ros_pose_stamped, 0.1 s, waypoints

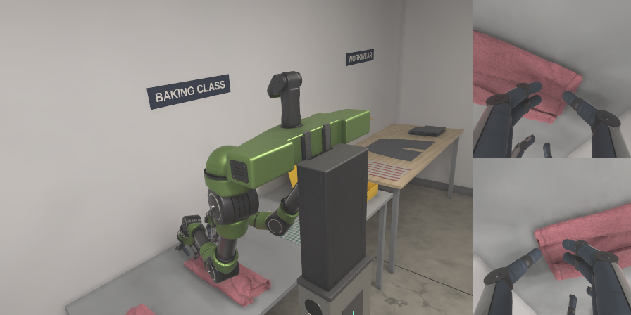R 688 -80 89, 6 15 -99, -98 20 -3, 32, tips 0 -25 145, 12 24 147, -12 24 147. L 657 75 84, 6 -17 -98, 95 32 0, 32, tips 0 25 145, 12 -24 147, -12 -24 147. Base. Camera -571 733 1040, 73 -61 -32, -66 -74 -10
right_pose: {position: {x: 0.6881, y: -0.0795, z: 0.0888}, orientation: {x: -0.633, y: 0.770, z: 0.041, w: 0.071}}
right_gripper: {position: 0.0316}
right_thumb: {thumb_x: 0.0000, thumb_y: -0.0248, thumb_z: 0.1454}
right_index: {index_x: 0.0115, index_y: 0.0241, index_z: 0.1467}
right_middle: {middle_x: -0.0115, middle_y: 0.0237, middle_z: 0.1467}
left_pose: {position: {x: 0.6573, y: 0.0747, z: 0.0838}, orientation: {x: 0.579, y: 0.810, z: -0.054, w: 0.073}}
left_gripper: {position: 0.0318}
left_thumb: {thumb_x: 0.0000, thumb_y: 0.0251, thumb_z: 0.1454}
left_index: {index_x: 0.0115, index_y: -0.0239, index_z: 0.1470}
left_middle: {middle_x: -0.0115, middle_y: -0.0237, middle_z: 0.1467}
base: {forward: 0.0000, left: 0.0000, turn_left: 0.000}

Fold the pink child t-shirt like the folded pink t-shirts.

right_pose: {position: {x: 0.7032, y: -0.0631, z: 0.0769}, orientation: {x: -0.645, y: 0.760, z: 0.043, w: 0.068}}
right_gripper: {position: 0.0311}
right_thumb: {thumb_x: 0.0000, thumb_y: -0.0246, thumb_z: 0.1453}
right_index: {index_x: 0.0115, index_y: 0.0242, index_z: 0.1467}
right_middle: {middle_x: -0.0115, middle_y: 0.0238, middle_z: 0.1466}
left_pose: {position: {x: 0.6990, y: 0.0812, z: 0.0739}, orientation: {x: 0.631, y: 0.772, z: -0.041, w: 0.068}}
left_thumb: {thumb_x: 0.0000, thumb_y: 0.0247, thumb_z: 0.1454}
left_index: {index_x: 0.0115, index_y: -0.0235, index_z: 0.1469}
left_middle: {middle_x: -0.0115, middle_y: -0.0238, middle_z: 0.1466}
base: {forward: -0.0001, left: 0.0000, turn_left: 0.000}
